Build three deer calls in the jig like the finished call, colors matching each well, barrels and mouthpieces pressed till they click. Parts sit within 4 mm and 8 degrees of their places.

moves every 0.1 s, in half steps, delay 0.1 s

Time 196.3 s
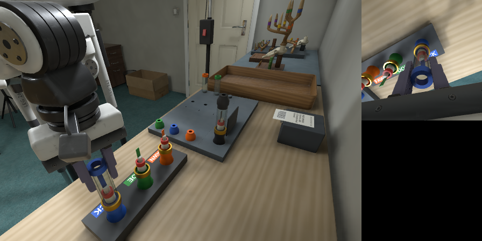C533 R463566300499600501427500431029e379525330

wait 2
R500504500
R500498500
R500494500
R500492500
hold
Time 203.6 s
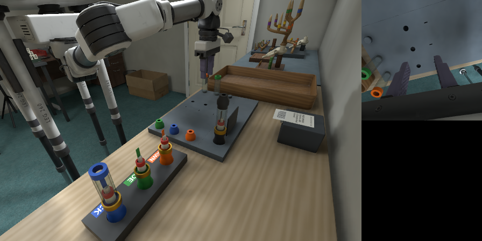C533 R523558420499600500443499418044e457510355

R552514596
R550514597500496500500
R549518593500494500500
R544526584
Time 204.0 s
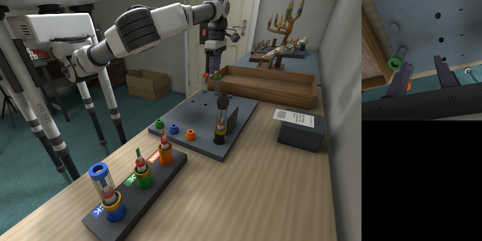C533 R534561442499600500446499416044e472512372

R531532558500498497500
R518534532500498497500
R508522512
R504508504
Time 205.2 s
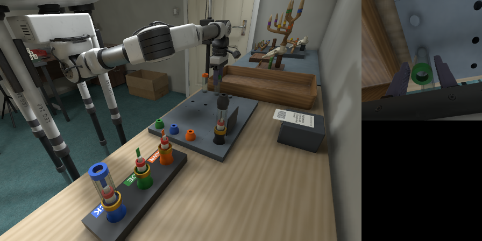C533 R539580453500600500448500415044e481522383

hold
R500500500500500500473
hold
R500502500
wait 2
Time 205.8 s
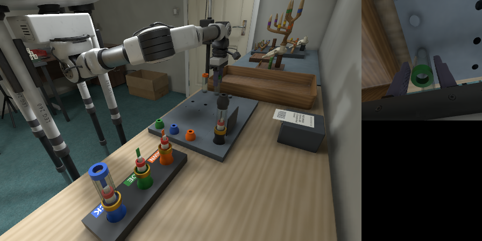C533 R539580453500600500448500415035e481522383

hold
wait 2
R500476500
R497454494
R483446467
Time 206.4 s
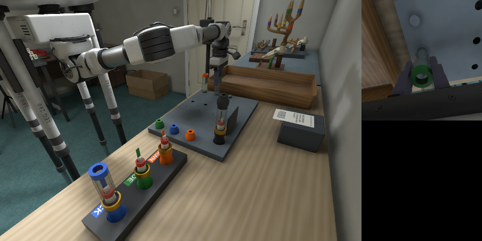C533 R539579453500600500448500415030e480522383

R466454436
R456462416
R454466410
R454470407
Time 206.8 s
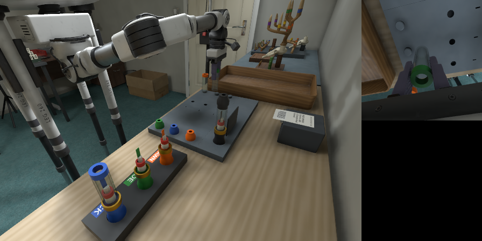C533 R534569441500600500448500415030e474516373

R452474406
R451476404
R451478404
R451480407
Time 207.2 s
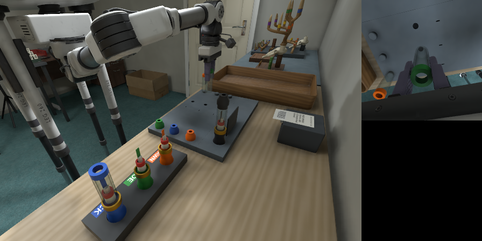C533 R524563421501600500448500415029e460513356

R451480407e422492444
R451480404e419494449
R451480404e417498453
R452480406
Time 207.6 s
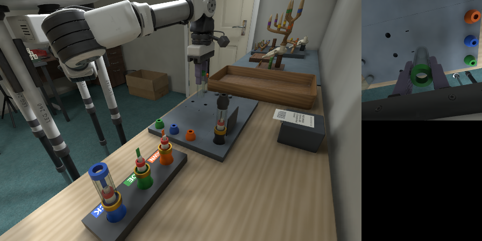C533 R514558400501600500448500415029e443512343

R452480406
R451482404500500500500
R451482404
R452482406
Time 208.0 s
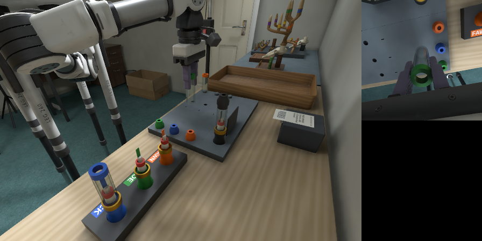C533 R503554380501600500448501415029e425513335

R452482406
R451482404
R451482404e427488496
R452484406e426472505
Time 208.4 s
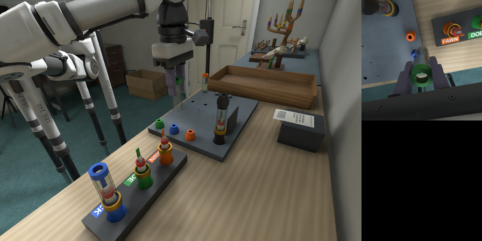C533 R493550359501600500448501415029e410516330

R451484404e433484504
R451488404e445504499
R451492404e452514498
R454498410e459514499
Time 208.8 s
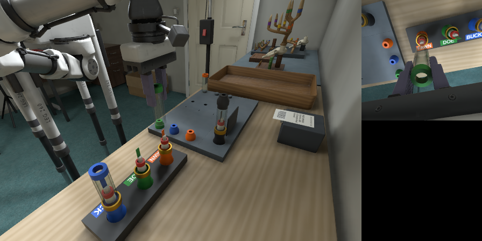C533 R483547338501600501448501415029e395513331

R459508421e465514500
R473526446
R484542471
R495550488
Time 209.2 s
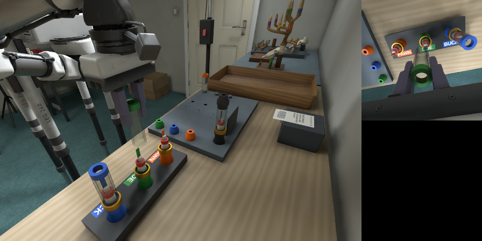C533 R475549321501600501448501415029e388517330

R499548496
R500530500
hold
hold
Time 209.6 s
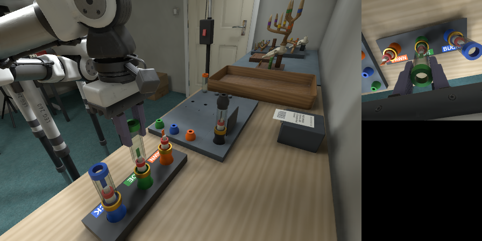C533 R474558320500600500448500415029e386522329

R500500500
hold
R500504500
R500508500
R501518499
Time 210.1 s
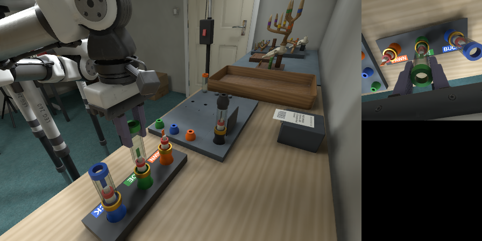C533 R474559320501600500448500415029e386522329

R501526499
R500526500
R499522501
R500514500
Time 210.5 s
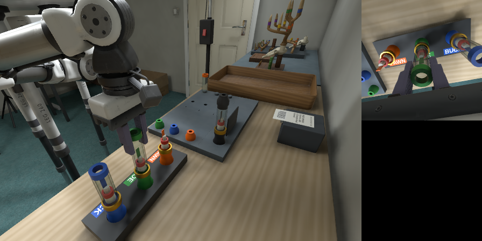C533 R474564320500600500448500415029e385524329

hold
R500500500
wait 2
R500500500
R500502500
R500504500
